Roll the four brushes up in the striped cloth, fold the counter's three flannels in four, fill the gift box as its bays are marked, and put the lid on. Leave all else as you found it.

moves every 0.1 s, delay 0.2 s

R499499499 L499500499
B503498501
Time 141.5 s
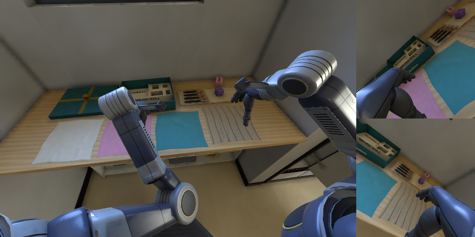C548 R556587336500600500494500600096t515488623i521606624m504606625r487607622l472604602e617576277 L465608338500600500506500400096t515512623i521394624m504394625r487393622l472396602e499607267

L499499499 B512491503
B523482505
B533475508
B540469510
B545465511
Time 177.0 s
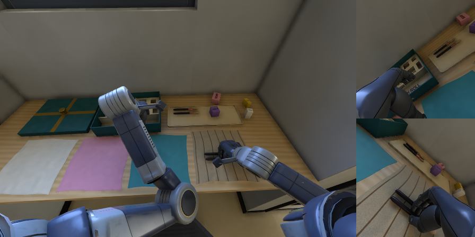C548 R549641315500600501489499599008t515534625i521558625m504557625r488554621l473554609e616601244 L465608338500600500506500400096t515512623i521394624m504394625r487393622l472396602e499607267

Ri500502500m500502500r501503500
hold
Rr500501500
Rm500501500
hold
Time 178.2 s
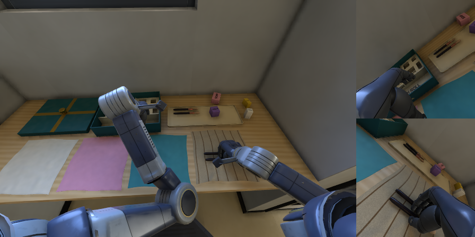C548 R549641315500600501489499599012t515532625i521560625m504560625r488557621l473557609e616600244 L465608339500600500506500400096t515512623i521394624m504394625r487393622l472396602e499607267

R499492498r499504500
R499492499l500506500
R499492500t500497500i500504500m500504500r499505500l500506500
R497489502
R495485506
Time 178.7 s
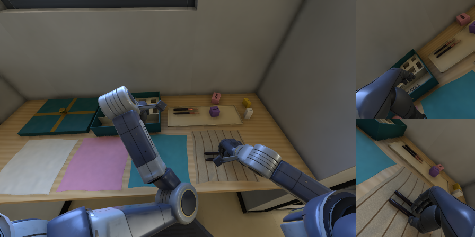C548 R549637315500600501489499599013t515532625i521560625m504561625r488561621l473562609e616600245 L465608338500600500506500400096t515512623i521394624m504394625r487393622l472396602e499607267

R491483514
R487484521
R483490528500501500500e489498546
R480496535e485497548
R478499538500501500500e482498545
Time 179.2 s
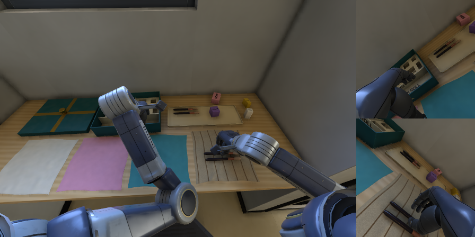C548 R544629323500600501489499599020t515529625i521564625m504564625r487564621l473567609e613600264 L465608339500600500506500400096t515512623i521394624m504394625r487393622l472396602e499607267

R478500538500501500500e480497541
R478500538501501500500e479494538
R478500538501501500500
R479500538501501500500
R479500539501502500500
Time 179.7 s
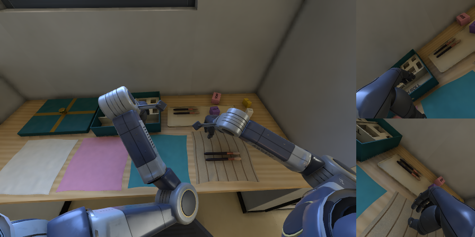C548 R532629345500600500491500600020t515529625i521564625m504564625r487564621l473567609e602597286 L465608338500600500506500400096t515512623i521394624m504394625r487393622l472396602e499607267

R479499538e475490529
R479499537e476488526
R479499538501501500500e473489524
R479500538e471489523
R480502538501501500500e469491521
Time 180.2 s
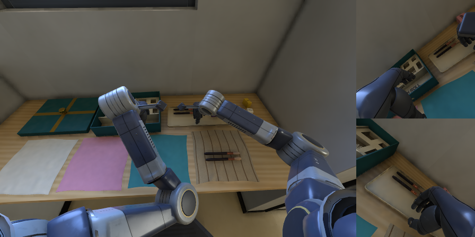C548 R520629366500600499493501600020t515529625i521564625m504564625r487564621l473567609e587592302 L465608338500600500506500400096t515512623i521394624m504394625r487393622l472396602e499607266

R481504537501502500500e469491518
R485510527
R491516517
R496517509
R498513504
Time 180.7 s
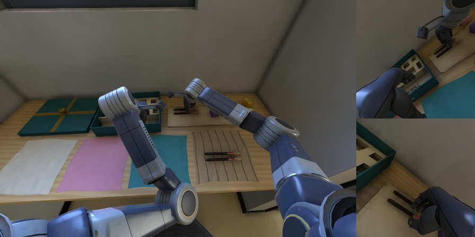C548 R510633384500600499496501600020t515529625i521564625m504564625r487564621l473567609e573589309 L465608338500600500506500400096t515512623i521394624m504394625r487393622l472396602e499607266

R499506501
hold
hold
R500501498
R500503498t500501500i500499500m500499500r500499500l500499500
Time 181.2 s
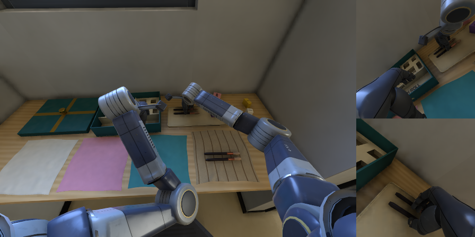C548 R509638387500600500496500600020t515529625i521564625m504564625r487564621l473567609e572590309 L465608338500600500506500400096t515512623i521394624m504394625r487393622l472396602e499607266

R500504498
R500503498t500502499m500501500l500498500
R499503497t500501500i500499500m500499500l500499500
R499502496500499500500t500501500m500501500r500499500l500499500
R500501495t500505499i500498499m500499500
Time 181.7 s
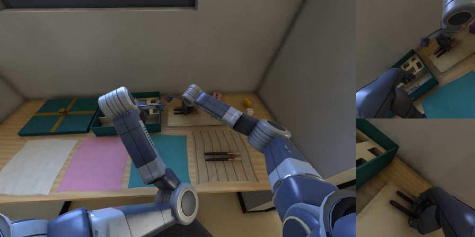C548 R509640386500600500496500600017t515531624i521563625m504564625r487564621l473565609e572591309 L465608338500600500506500400096t515512623i521394624m504394625r487393622l472396602e499607266

R500500495t500501500i500499500m500498500r500499500l500499500
R499500494t500504499i500498500m500499500
R499501494t501506498i500497499m500499499
R500502496t500499500i500499500m500499500
hold
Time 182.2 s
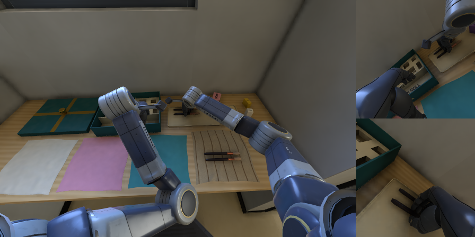C548 R509641384500600500495500600011t515535624i521561625m504563625r487562621l472564609e573592308 L465608338500600500506500400096t515512623i521394624m504394625r487393622l472396602e499607266

Ri500501501m500501501r500497500l500497500
R500500499t500503499i500498499m501500500r500499500l500499500
Rt500499500i500501500m500499500l500501500
Rm500499500l500502500
Rl500501500
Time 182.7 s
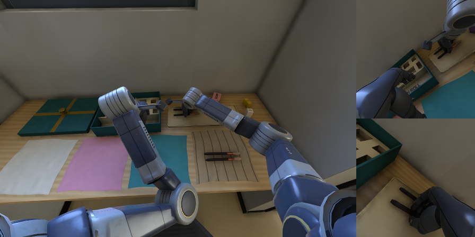C548 R510641384500600500495500600012t515534624i521560625m504562625r487561621l472562609e573593308 L465608338500600500506500400096t515512623i521394624m504394625r487393622l472396602e499607266

Rt500501501i500498501m500496500r500496500l500495500
Rt500503500i500497500m500495500
Rt500503500i500496500m500495500r500496500l500494500
Rt500499500i500494500m501500500r500495500l500494500
Rt500501500i500498500m500499500r500495500
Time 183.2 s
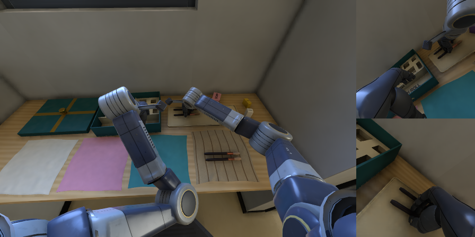C548 R510641384500600500495500600010t515534624i521558625m504558626r487558621l472559609e573593308 L465608338500600500506500400096t515512623i521394624m504394625r487393622l472396602e499607266

Rt501505499i500499499m500498499r501500500
Rt501512497i500498498m500497499r500499500
hold
Ri500496499m500497499r500499500l500499500
Rt501509497r501498499
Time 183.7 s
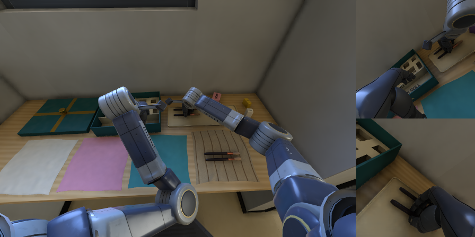C548 R510641384500600500495500600008t515534624i521557625m504558625r487556622l472554609e573593308 L465608338500600500506500400096t515512623i521394624m504394625r487393622l472396602e499607266

hold
hold
R499498499
R499497499
R499495499
R500493499
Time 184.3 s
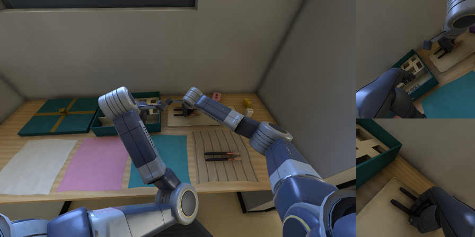C548 R510641384500600500495500600008t515535624i521557625m504557625r488556622l472554609e573593308 L465608338500600500506500400096t515512623i521394624m504394625r487393622l472396602e499607266

R500492499
R499492498
R499489497e502493503
R501485496
R504483489
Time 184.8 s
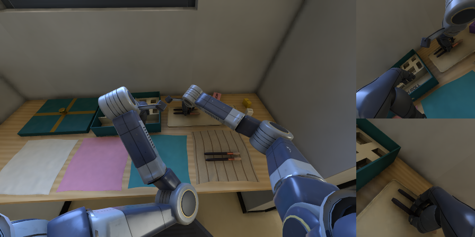C548 R509637383500600500495500600008t516535624i521558626m504557625r488555621l472554609e574591309 L465608338500600500506500400096t515512623i521394624m504394625r487393622l472396602e499607266

R508485480
R514491472
R518497466500499500500t499508498i499495498e527508483
R520500463e528509480
R520501463e526510478
